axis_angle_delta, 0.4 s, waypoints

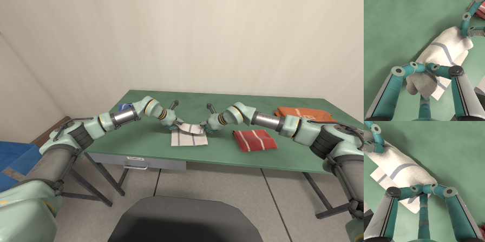R 644 -80 894, 46 45 -76, 34 -88 -32, 3, tips 0 -12 143, 7 0 141, -9 3 142. L 644 75 903, 45 -46 -76, -35 -88 33, 6, tips 0 14 144, 8 -2 142, -10 -4 143. Base. Head 5 40. Camera 112 7 1378, 76 7 -65, 9 -100 0

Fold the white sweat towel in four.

right position: -3.2 -0.1 -2.3; rotation: 0.35 -0.39 0.85 2.9; gripper: 2.3; thumb: 0.0 2.4 -1.6; index: -2.8 -1.2 -2.4; middle: 3.0 -1.5 -2.5
left position: -3.2 0.1 -2.3; rotation: -0.40 -0.37 -0.84 3.0; gripper: 2.5; thumb: 0.0 -2.7 -1.7; index: -2.9 1.5 -2.6; middle: 3.2 1.6 -2.7
base: 0.0 0.0 0.0
